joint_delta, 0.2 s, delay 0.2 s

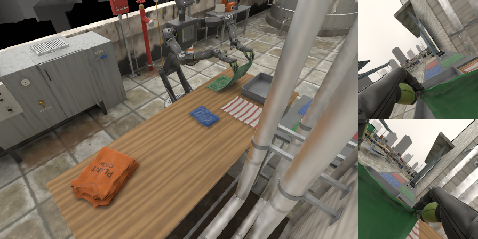R joints 69 19 -63 71 11 -50 51, 744 -90 258, 56 -2 -83, 82 13 55, 0, tips 13 40 126, 21 52 126, 5 52 126, -12 47 121, -28 49 109. L joints 103 24 -124 76 23 -44 109, 740 151 261, 56 -1 -83, -82 -10 -56, 0, tips 14 -39 125, 22 -51 126, 4 -53 126, -12 -47 122, -28 -49 109. Torso joints 461. Base. Camera 1496 -1459 1113, -54 49 -68, 70 71 -4

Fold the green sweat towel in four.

R511457500385501570484500t506537483i498480491m500489494r500500500l500500500 L458460511389506554480500t505465483i496519491m501512494r500499500l500499500 B500500500
